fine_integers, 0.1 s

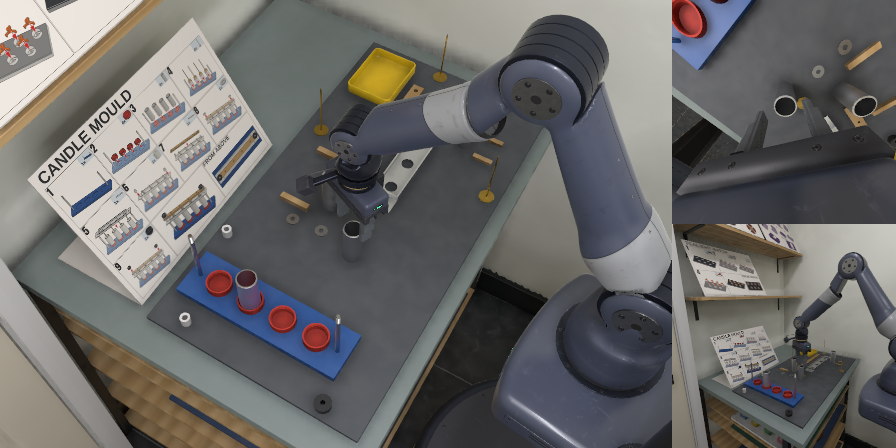R 507 59 119, 0 0 -100, 96 -28 0, 52. Base. Camera 102 642 1166, 34 -44 -83, -79 -62 1
50658,5868,11942,-25109,-18848,-51,5198,0,0,0

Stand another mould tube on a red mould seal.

50642,5616,11876,-25151,-18820,11,5198,1,-12,2
